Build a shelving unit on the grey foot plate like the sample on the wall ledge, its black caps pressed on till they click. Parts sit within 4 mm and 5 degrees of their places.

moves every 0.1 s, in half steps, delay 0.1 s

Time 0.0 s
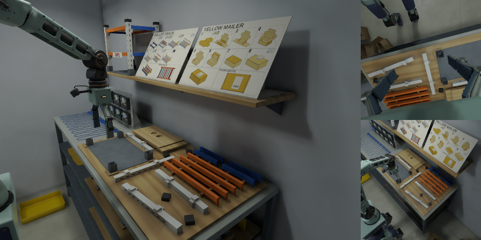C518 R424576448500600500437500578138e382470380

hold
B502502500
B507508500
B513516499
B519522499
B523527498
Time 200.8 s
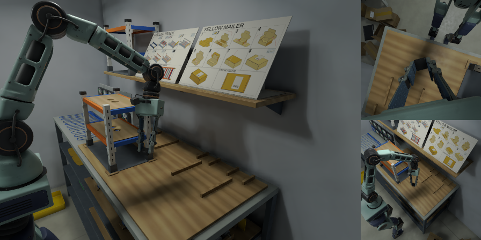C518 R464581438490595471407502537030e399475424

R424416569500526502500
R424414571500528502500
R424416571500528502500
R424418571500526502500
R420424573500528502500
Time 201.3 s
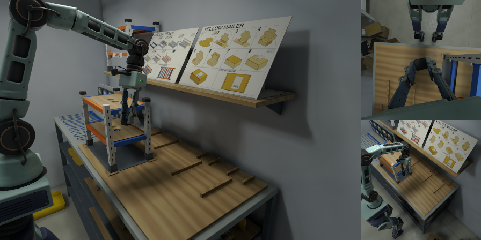C518 R444558457483595474419502559030e389472420

R418430573500528502500
R418438575500528502500
R422448571502526504500
R446486551502520504500
R472522527500512502500
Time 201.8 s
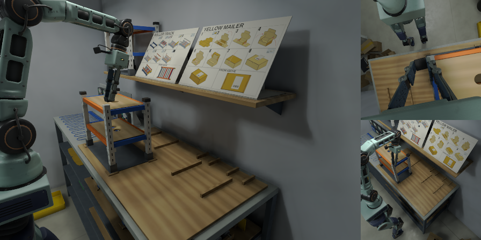C518 R423542476477595480436501577030e385471421

R489526511
hold
hold
hold
R502512500
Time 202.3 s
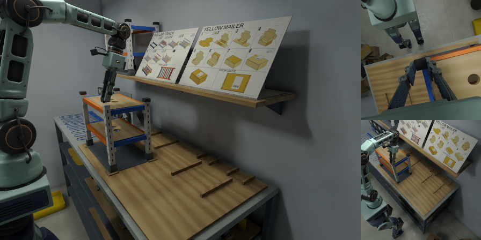C518 R420545478476595481439501579030e385472421

R500524500
R500526500e494502505
R500520500502500500500e494502505
R500518500
R502516500
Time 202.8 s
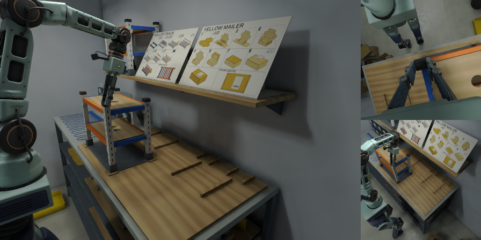C518 R420551478476595481439500579030e385472422

R500510500
hold
R500504500
R500502500
R500500500
hold
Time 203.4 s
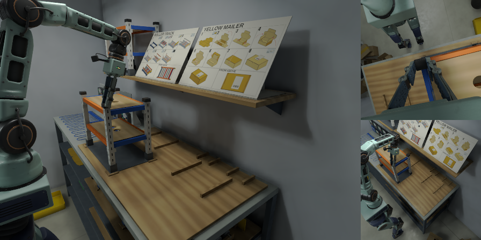C518 R421552478476595481439500579030e385472422

hold
R500500500500500500510
R500500500500500500506
hold
hold
R504486504502500500509
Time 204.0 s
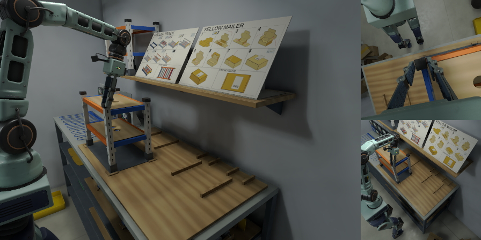C518 R421552478476595481439500579037e385472422

R513462509
R539448507506504497523
R574454502514510495500
R592464478513508493500
R589474444503498492500
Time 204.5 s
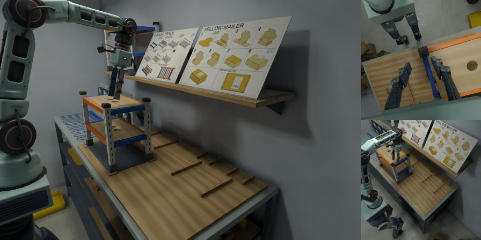C518 R435540477479597489442496582060e388473422

R565478442492492497500
R541474466487494507500
R519480492487496511500
hold
R498498500
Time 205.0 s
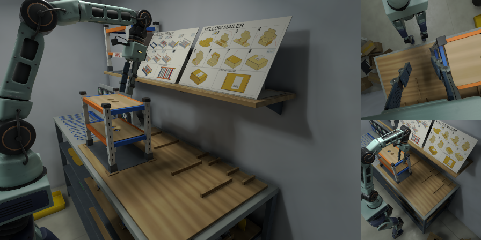C518 R445535470476595481439500579060e394475427

hold
hold
hold
hold
hold
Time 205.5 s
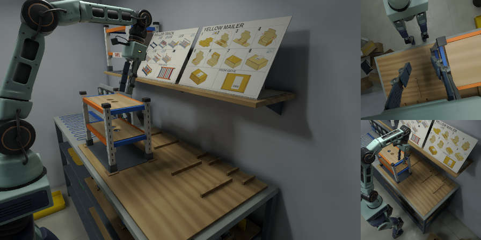C518 R445535469476595481439500579060e394475427

hold
hold
hold
hold
hold
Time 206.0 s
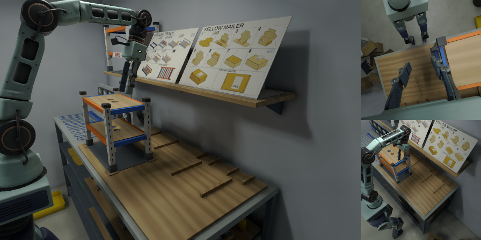C518 R445535469476595481439500579060e394475427

done
